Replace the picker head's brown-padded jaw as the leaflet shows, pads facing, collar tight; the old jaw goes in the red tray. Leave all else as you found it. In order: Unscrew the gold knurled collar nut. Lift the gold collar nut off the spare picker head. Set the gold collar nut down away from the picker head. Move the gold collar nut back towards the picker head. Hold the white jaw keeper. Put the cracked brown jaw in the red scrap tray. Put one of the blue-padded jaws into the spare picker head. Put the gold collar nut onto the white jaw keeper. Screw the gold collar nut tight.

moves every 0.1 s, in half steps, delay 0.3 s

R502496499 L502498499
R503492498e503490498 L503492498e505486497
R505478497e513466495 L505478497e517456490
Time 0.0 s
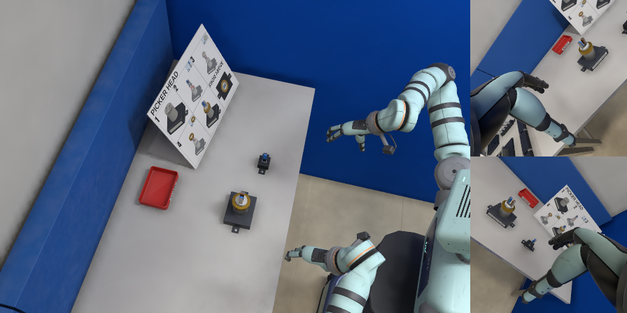C562 R583773410500600500406500534081t513490603i518589604m503590605e653752455 L550781325500600500594500466081t513510603i518411604m503410605e547746247

R507462496501500502500e518448492 L505462497501500502500e524434486
R507450496e516442491 L505450497e527426487
R505444497e509444492 L505444497e528428489
R501450497e503452494 L501450497e521442493
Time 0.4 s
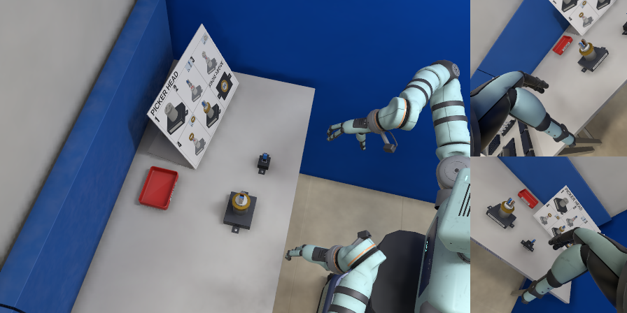C562 R583770410500600500406500534081t513490603i518589604m503590605e654749454 L550778325500600500594500466081t513510603i518411604m503410605e548741246

R497460499e503458496 L499458498e516452496
R497458499e504456495 L499460498e516450496
R502458499e506456494 L502460499e516450496
R503460498e504460495 L502460499e512456498
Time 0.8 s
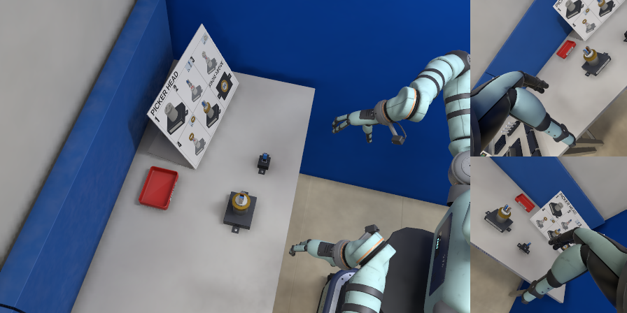C562 R584759410500600500406500534081t513490603i518589604m503590605e658736453 L551767325499600500594501466081t513510603i518411604m503410605e554726244

R502460499e503460496 L502460499e512456498
R499462498e503460496 L502462499e511456499
R499464498e503458496 L499464498e511456499
R499466498e504458495 L499466498e511456499
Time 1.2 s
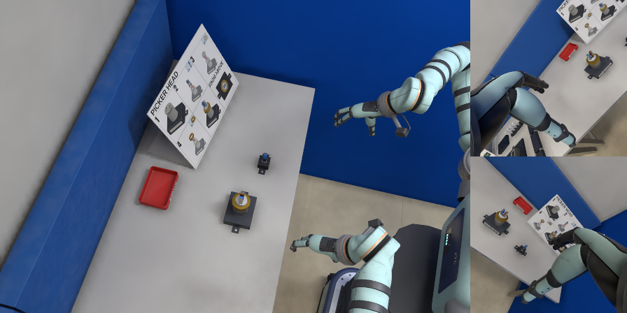C562 R584751410500600500406500534081t513490603i518589604m503590605e659726451 L550758325500600500594500466081t513510603i518411604m503410605e558715243

R499476498500500500500e503464498 L501476497e507462501
L499490498500500500500e503482501
Le501494502
hold
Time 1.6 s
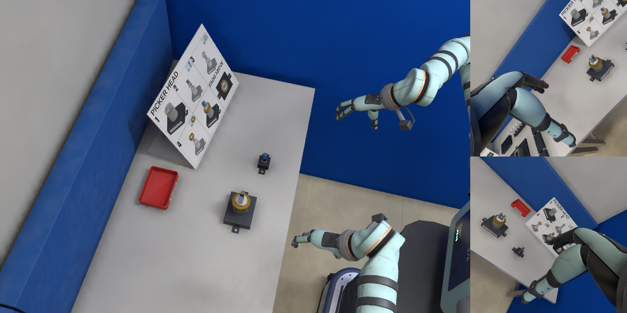C562 R583744410500600500406500534081t513490603i518589604m503590605e660717450 L550751325500600500594500466081t513510603i518411604m503410605e561704243

R500494500
hold
hold
B506499497
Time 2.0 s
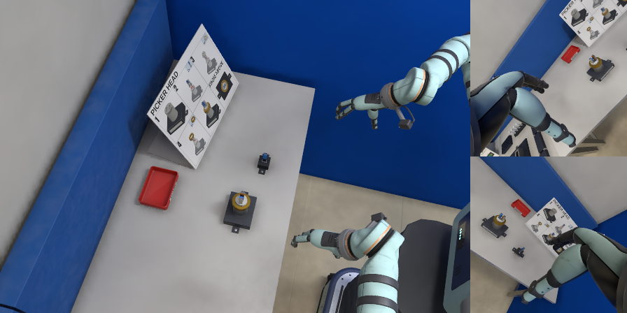C562 R583743410500600500406500534081t513490603i518589604m503590605e660715450 L550751325500600500594500466081t513510603i518411604m503410605e561702243

L503496498 B517497491
B528495484
B538493478
B547491474
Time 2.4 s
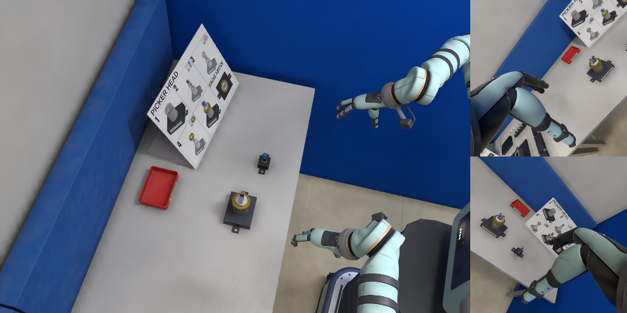C562 R583743410500600500406500534081t513490603i518589604m503590605e660715451 L550751325500600500594500466081t513510603i518411604m503410605e560702243

B555490471
B559489468
B560488467
B558488467
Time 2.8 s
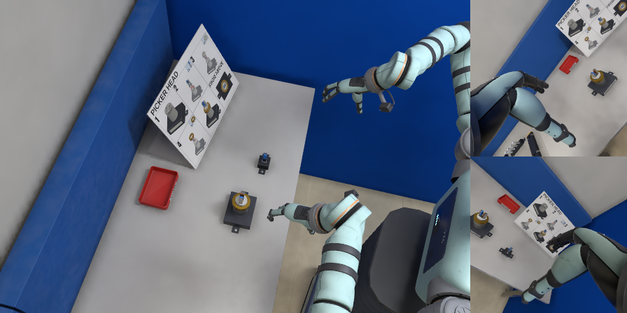C562 R575743423500600500408500540081t513490603i518589604m503590605e654715459 L536751340500600500592500460081t513510603i518411604m503410605e542702258

B556489469
B551491472
B542492477
B533494482
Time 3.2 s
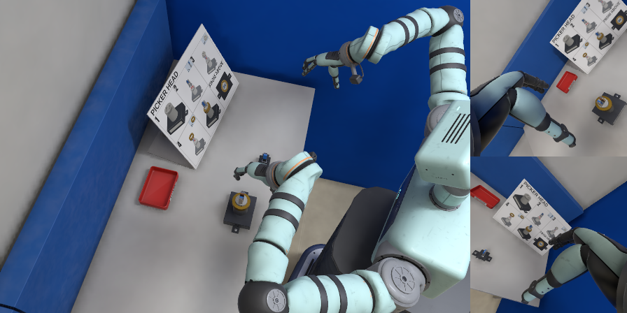C562 R562744445500600500413500549081t513490603i518589604m503590605e646715472 L516751367500600500587500451081t513510603i518411604m503410605e514702284

B522496488
B510499494
hold
hold
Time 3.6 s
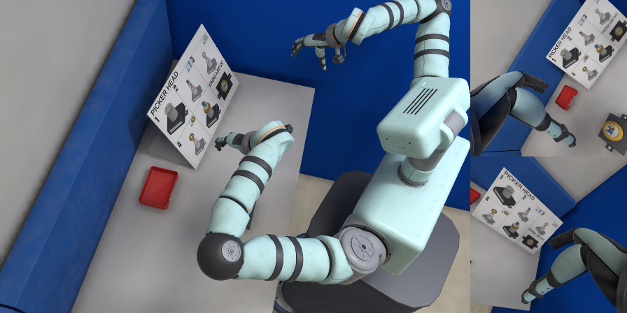C562 R555744464500600500417500556081t513490603i518589604m503590605e641714483 L502751389500600500583500445081t513510603i518411604m503410605e496701304

hold
hold
hold
hold
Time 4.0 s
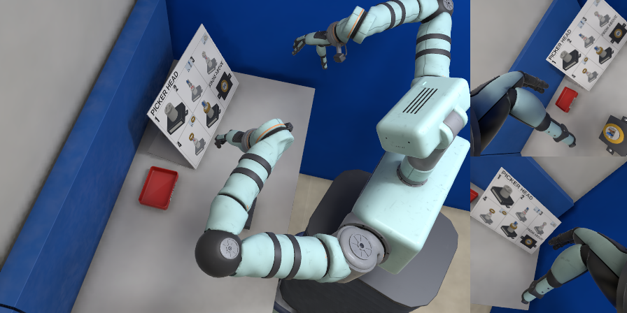C562 R556743463499600500417499556081t513490603i518589604m503590605e641714484 L503750389500600500583501444081t513510603i518411604m503410605e493701307

hold
hold
hold
E501501
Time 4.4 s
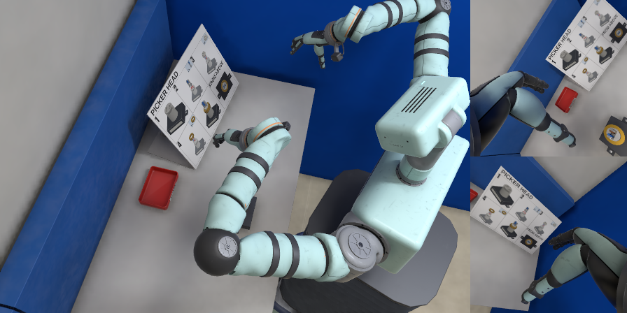C562 R555744464500600500417500556081t513490603i518589604m503590605e640715484 L502751390500600500583500444081t513510603i518411604m503410605e493702307

E515514
E541540
E569567
E584582
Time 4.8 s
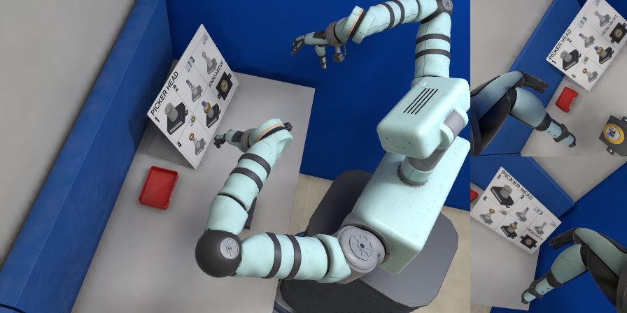C562 R555743464500600500417500556081t513490603i518589604m503590605e640715484 L502751389500600500583500444081t513510603i518411604m503410605e493702307

E576574
E550548
hold
hold
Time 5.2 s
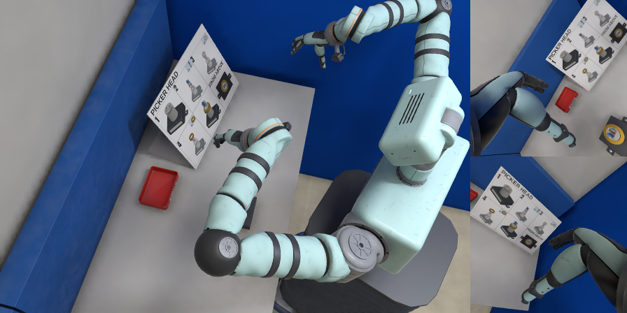C562 R555743464500600500417500556081t513490603i518589604m503590605e640715484 L502751389500600500583500444081t513510603i518411604m503410605e493702307

hold
hold
hold
hold
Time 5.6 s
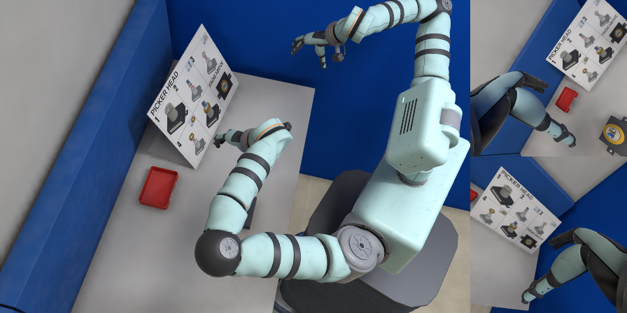C562 R555743464500600500417500556081t513490603i518589604m503590605e640715484 L502751389500600500583500444081t513510603i518411604m503410605e493702307

L503512497500520500500t500497501i500503501m500503500
L505528496500542500500t500495501i500505501m500505500
L505542496500560500500m500505500
L506552494500574500500t500495500i500505500m500505500
L508558493502584499500t500494501i500503501m500502500
L509560495502586499500t500483502i500510502m500505501
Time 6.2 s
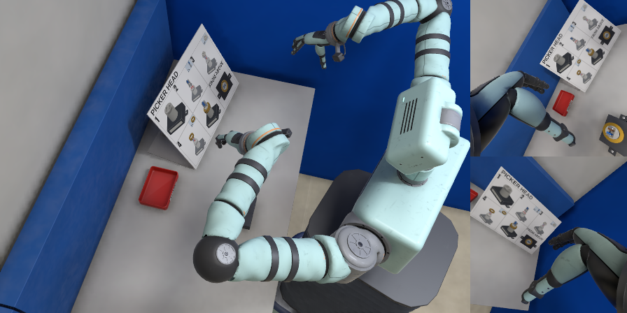C562 R555743464500600500417500556081t513490603i518589604m503590605e640715484 L503753389500600500576500436081t513509604i518412605m503412605e492706304

L509558495502586499500t500499500i500501500m500502500
L509560497499586498500t500503499i500499499m500501500
L508560497499586498500
L508560497502586499500
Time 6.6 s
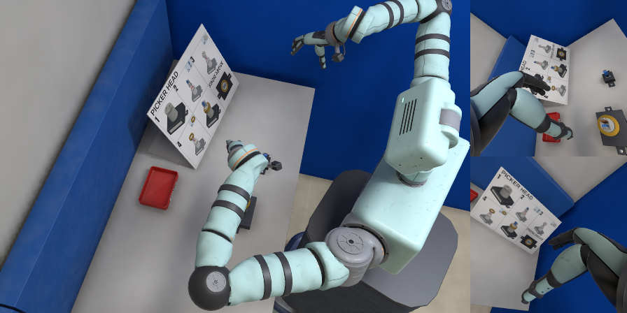C562 R555743464500600500417500556081t513490603i518589604m503590605e640715484 L504765389499600500529500404072t513502605i518418606m503417605e490721295

L509560497503586501500
L509558497501586502500
L509558495500586500500
L509558497500586500500
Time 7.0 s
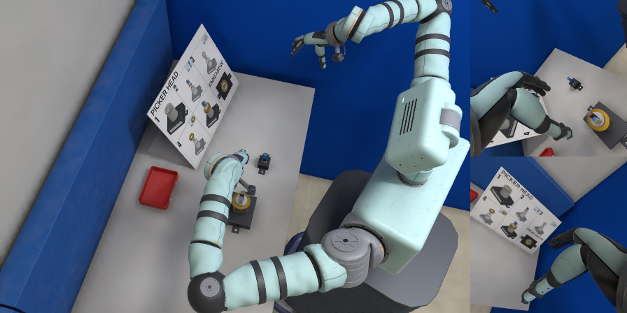C562 R555743464500600500417500556081t513490603i518589604m503590605e640715484 L506780388500600500458500409071t513502604i518418605m503418605e488734295

L509558497501584502500
L509554497499578503500
L508542497499562503500
L504526499501544502500
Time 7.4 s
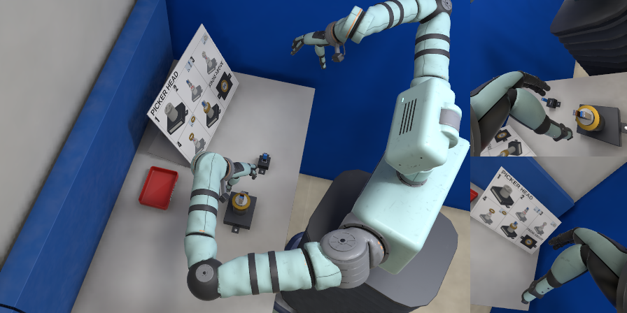C562 R555743464500600500417500556081t513490603i518589604m503590605e640715484 L507794387501600500411501454072t513503604i518418605m503418605e487746307

L503512497501524502500
hold
hold
hold
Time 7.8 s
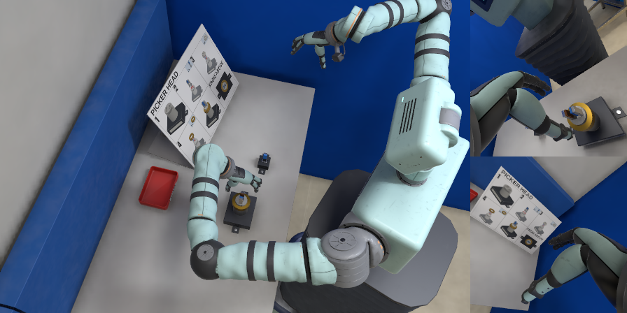C562 R555743464500600500417500556081t513490603i518589604m503590605e640715484 L509804387501600501400501500072t513503604i518418605m503418605e488752318

hold
hold
L501496497
hold
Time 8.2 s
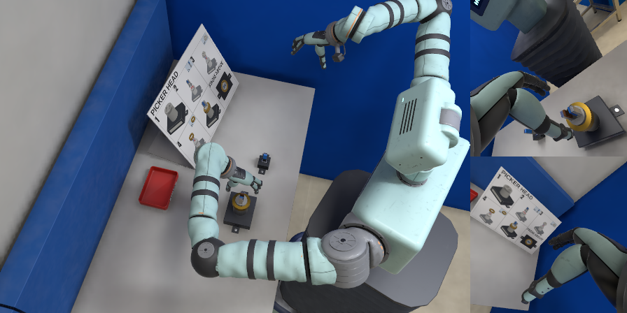C562 R555743464500600500417500556081t513490603i518589604m503590605e640715484 L509804387500600501400500503072t513503604i518418605m503418605e488752319

L501496497
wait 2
L501502497500520500500t500497500i500503500m500503500
L501508497500542500500t500494501m500501500
L502514499498564501500t500485501i500509501m500505500
L502516499498580501500t500496500i500502500m500501500
L502518499501586502500t500503500i500499500m500501500
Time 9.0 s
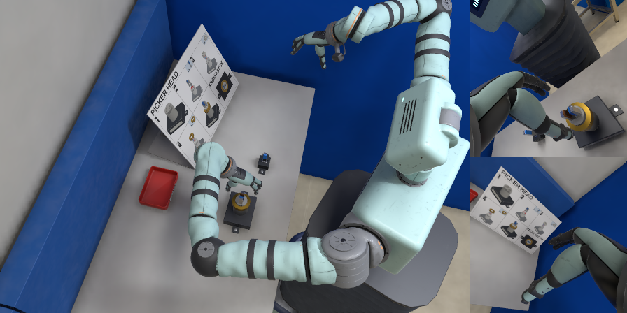C562 R555743464500600500417500556081t513490603i518589604m503590605e640715484 L509804387500600501400500509071t513503604i518419605m503419605e488752320

L502518499501588502500t500507499
L501518497501590502500i500498500
L501518497501590502500e514492546
L502518499498590501500e512478547
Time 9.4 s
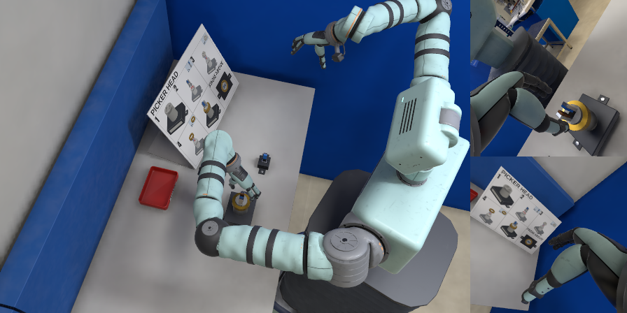C562 R555743464500600500417500556081t513490603i518589604m503590605e640715484 L509808387501600500416500554058t513494605i518424606m503422605e490752333

L501518497498588501500e510476539
L499518498501588502500e507484525
L499518498501588502500e506502511
L501518497500588500500e504512501
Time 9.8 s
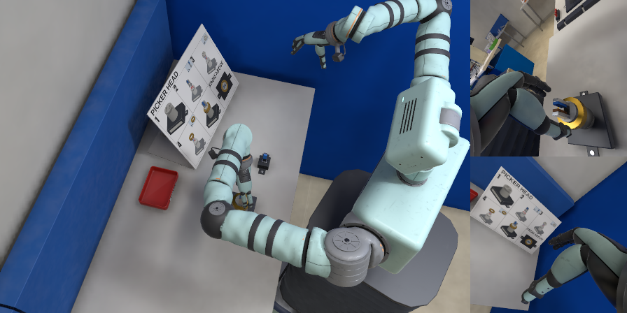C562 R555743464500600500417500556081t513490603i518589604m503590605e640715484 L509813387501600500468500595066t513500604i518421606m503421605e493750343

L501518497500586500500e500522489
L503520497500576500500e498528484
L501522497500562500500e499530479
L501522497502550499500e499536475
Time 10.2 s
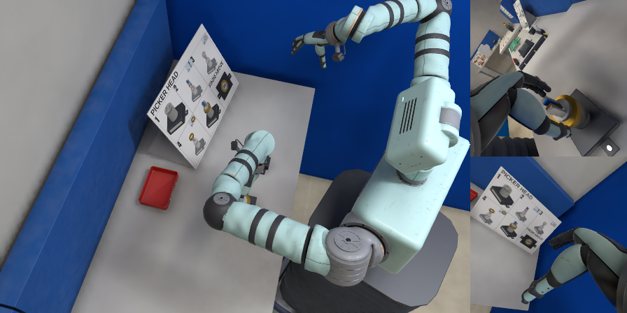C562 R555743464500600500417500556081t513490603i518589604m503590605e640714484 L509818387500600499542500591066t513500604i518421606m503421605e494749346

L501522497503538501500e502540471
L501514496501520502500e502530482
L501502496500506500500e502512493
L501498497
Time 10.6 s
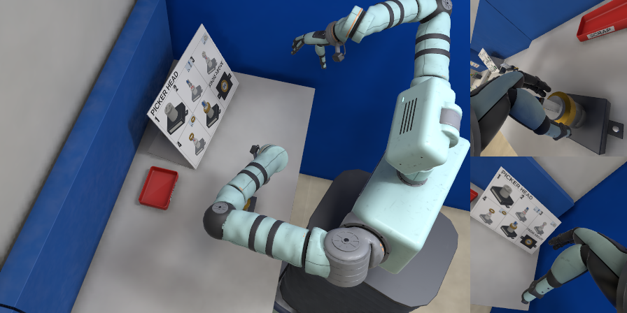C562 R555743464500600500417500556081t513490603i518589604m503590605e640715484 L509822387500600499578500562066t513500604i518421606m503421605e494756342

hold
Lt500496500i500502500m500503500
L499496498503500501500t500494500i500507500m500508500
Lt500494500i500510500m500510500
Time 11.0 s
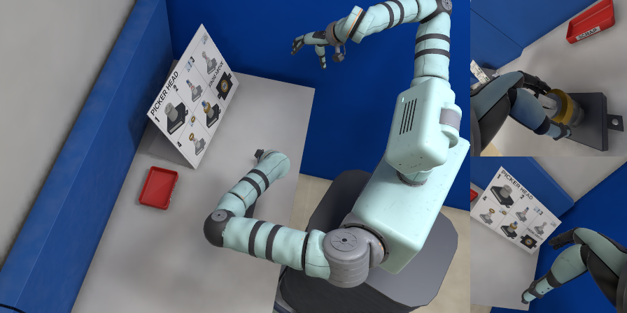C562 R555743464500600500417500556081t513490603i518589604m503590605e640715484 L509825387500600499586500551066t513500604i518421606m503421605e494759339

Lt500494500i500504500m500505500
Lt500494500i500499500m500499500
Lt500492500i500504500m500503499
Lt501475497i500516498m500509498
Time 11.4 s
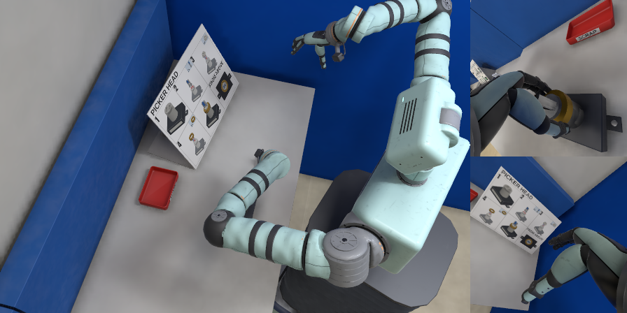C562 R555743464500600500417500556081t513490603i518589604m503590605e640715484 L509825387500600500586500551056t513495604i518427606m503427605e494759339

Lt503462490i499527495m500516497
L501496497500496500500t504458487i499528494m500517496
L501496497500476500500i499528494m500518496
L501498497500450500500t503463489i500526495m501516497
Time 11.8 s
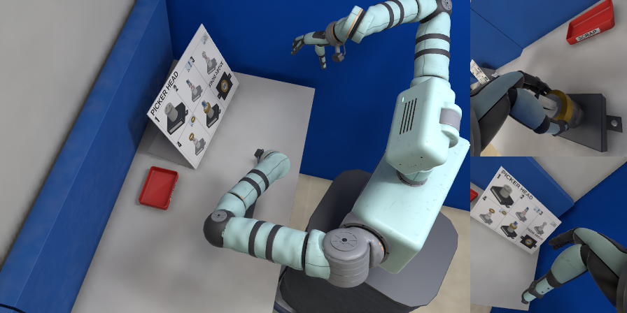C562 R555743464500600500417500556081t513490603i518589604m503590605e640715484 L509825387500600500586500551052t513492604i518428606m503428605e494759339

L501498497500422500500t502468492i500522497m501513498
L501498497500402500500t501476495i500517498m501510498
L501498497500394500500t501483498i499512499m500508499
L501498497502394499500t500488499i499509500m499507500
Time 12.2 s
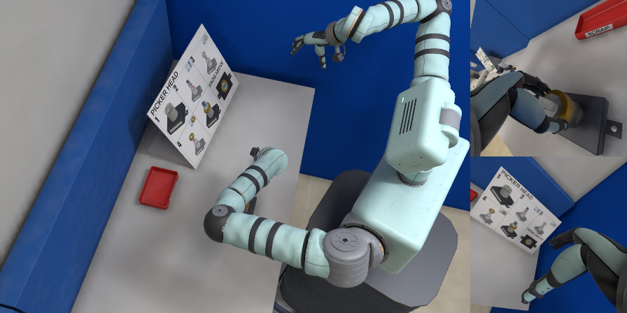C562 R555743464500600500417500556081t513490603i518589604m503590605e640715484 L509825387500600500575500567050t513491605i518429605m503429605e494756342

L502498499502394499500t500491500i499507500m499506500
L502498499500392500500t500493500i499506500m499505500
L502498499499392498500t500488499i499510499m500508499
L502498499501392497500t501479496i499516498m500511498
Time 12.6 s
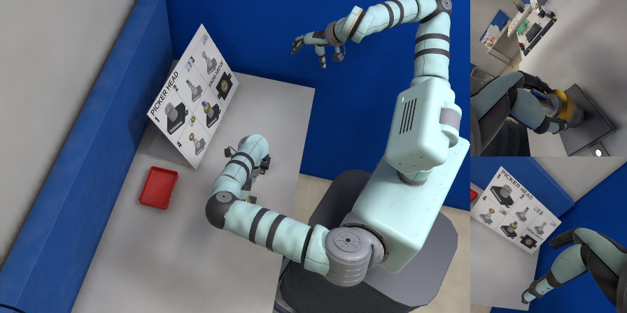C562 R555743464500600500417500556081t513490603i518589604m503590605e640715484 L508825387500600500517500599051t513491604i518428605m504428605e495751347

L502498499502392499500t502466492i499524496m501515497
L499498498502394499500t502462489i498526495m501516496
L499498498502394499500t501465491i498524496m501515497
L502498499502394499500t500469493i498521497m500513498
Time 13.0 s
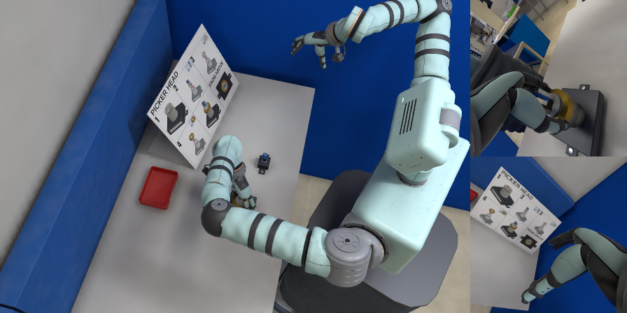C562 R555743464500600500417500556081t513490603i518589604m503590605e640715484 L509825387499600500431500573051t514491605i519428605m503428606e492751341

L502498499502394499500t500474495i499518498m500510498
L500500500502394499500t499480497i499514499m500508499e493492415
L500500500502392499500t498485498i499510499m501506499
L500500500503396501500t498489499i499507500m501504500
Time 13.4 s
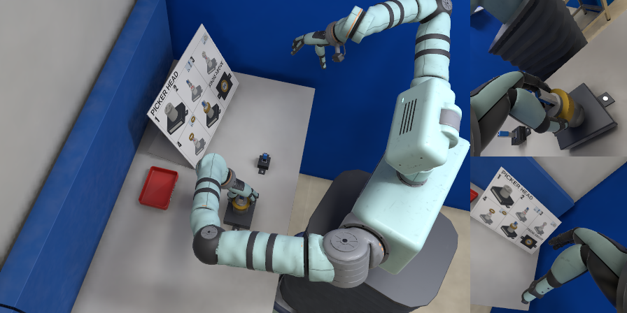C562 R555743464500600500417500556081t513490603i518589604m503590605e640715484 L509825387499600500401499510049t514491605i518429605m503429605e488752324

L500500500503410501500t498490499i499506500e496460465
L499500498502426499500t498488499i499507500m500505499
L502500499502434499500t499480497i499512499m500508498e501490480
L506500500502430499500t500470494i498519498m500511498e517560447
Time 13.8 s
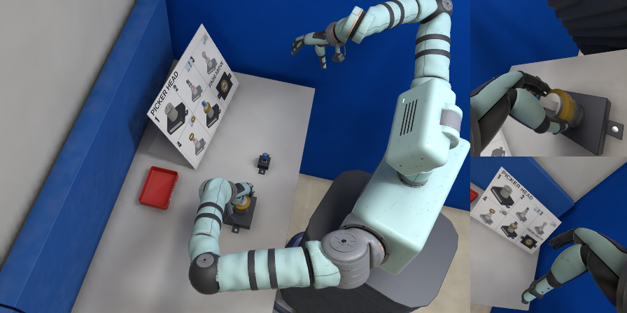C562 R555743464500600500417500556081t513490603i518589604m503590605e640715484 L509825387499600499431499427051t514492605i519429605m504429605e487748308

L504500499502418499500t501467493i498519497m500511498
L499500498501406502500t504468493i499517497
L497500499501398504500t505470495i499516498m501510499
L498500501501392504500t504474496i499514499m501509499
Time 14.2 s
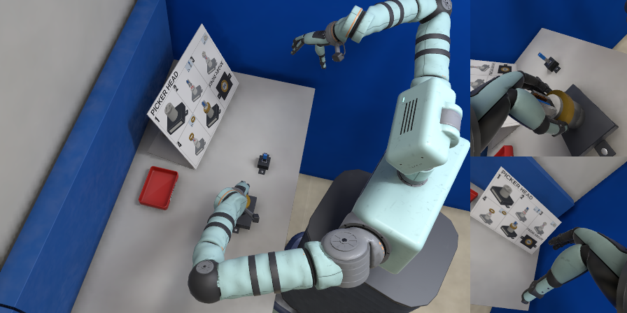C562 R555743464500600500417500556081t513490603i518589604m503590605e640715484 L509825387500600499472499404051t512493604i519430605m504430605e488748301

L500500500501390502500t503478497i499512499m501507499
L500500500501392502500t503482498i499509499m500506499
L500500500499392503500t503485499i499507499m500505499
L500500500499402503500t503486499i499506499
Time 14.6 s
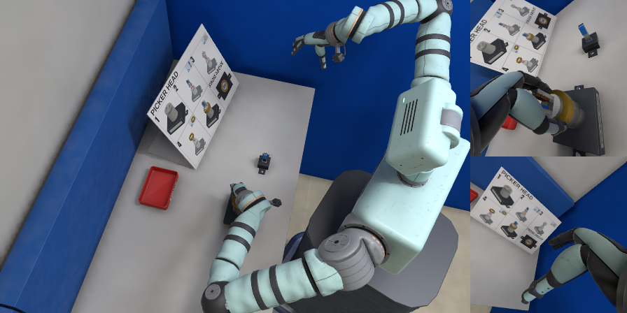C562 R555743464500600500417500556081t513490603i518589604m503590605e640715484 L509825387501600500552500414050t511493604i518430605m504430606e495768298

L503498501499422503500t503485499e598600558
L502498499497446503500t503479497i499509499m501506499e598584543
L501500497497474503500t505472495i499515498m501509498
Lt505471494i499516498m501510498
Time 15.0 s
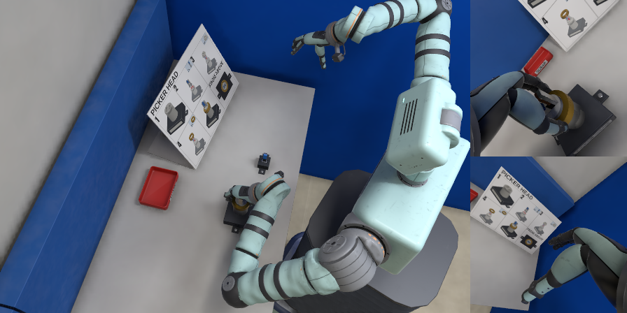C562 R555743464500600500417500556081t513490603i518589604m503590605e640715484 L508825387501600502597499477051t512494604i518430605m503430605e508790310

Lt504472495
Lt504475496i499515499m500509499
R499498498 Lt502486499i500508500m500505500
Lt500498500i500501500m500501500e510506503
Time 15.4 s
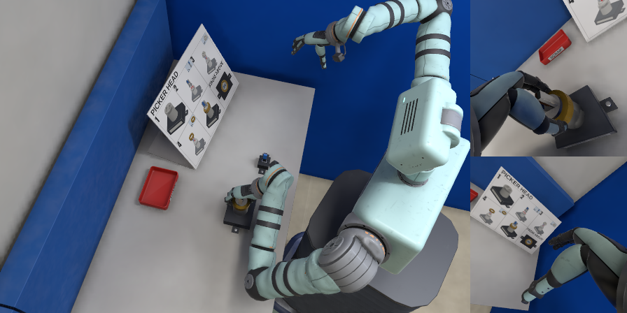C562 R555743464500600500417500556081t513490603i518589604m503590605e640715484 L509825387500600501600500502050t512492604i517430605m503430605e521800316

Lt500501500i500499500m501499500
Lt500501500i500498500m501498500
Lt500501500i500498500m500497500
Lt500502500i500497500m500497500
